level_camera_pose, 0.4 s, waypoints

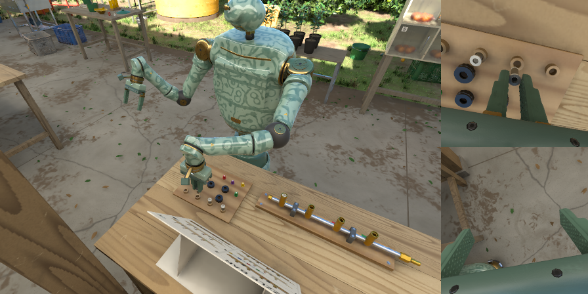R -477 649 1062, -29 88 -39, -80 0 60, 110. L -92 713 554, 0 100 0, -86 0 51, 15. Base. Camera 791, 0 67 74, 100 0 0
R381662516471588461420500560110 L477678389500600500414500551015 B500500500

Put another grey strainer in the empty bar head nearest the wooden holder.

L492662384500600500414500551012
